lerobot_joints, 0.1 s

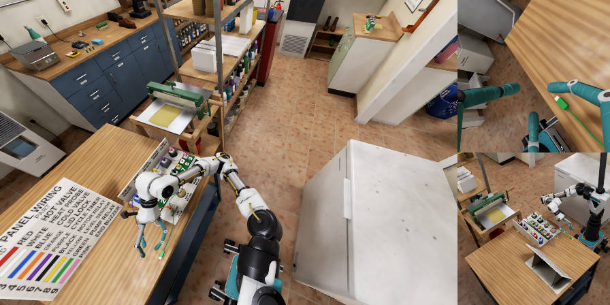R joints 74 46 -42 125 108 -82 157, 505 0 139, -11 70 -70, 11 -70 -71, 44, tips 0 -28 200, 25 14 199, -25 14 200. Torso joints 196. Base. Head -71 56. Camera 180 -78 902, 18 -53 -83, -95 -32 0
{"j1.pos": 74.3, "j2.pos": 45.5, "j3.pos": -41.8, "j4.pos": 125.5, "j5.pos": 108.2, "j6.pos": -82.0, "j7.pos": 157.1, "grip.pos": 25, "thumb_x.pos": 0.0, "thumb_y.pos": -28.4, "thumb_z.pos": 199.5, "index_x.pos": 24.8, "index_y.pos": 14.3, "index_z.pos": 199.4, "middle_x.pos": -24.9, "middle_y.pos": 14.3, "middle_z.pos": 199.7, "t1.pos": 195.7, "forward.pos": 0.0, "left.pos": 0.0, "turn_left.pos": 0.0, "pan.pos": -71.4, "tilt.pos": 55.8}

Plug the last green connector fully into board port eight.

{"j1.pos": 74.4, "j2.pos": 45.3, "j3.pos": -42.0, "j4.pos": 125.3, "j5.pos": 108.1, "j6.pos": -82.1, "j7.pos": 157.1, "grip.pos": 26, "thumb_x.pos": 0.0, "thumb_y.pos": -28.1, "thumb_z.pos": 199.5, "index_x.pos": 24.5, "index_y.pos": 14.7, "index_z.pos": 199.8, "middle_x.pos": -25.0, "middle_y.pos": 14.4, "middle_z.pos": 200.1, "t1.pos": 195.6, "forward.pos": -10.4, "left.pos": -1.9, "turn_left.pos": -3.1, "pan.pos": -71.4, "tilt.pos": 55.8}
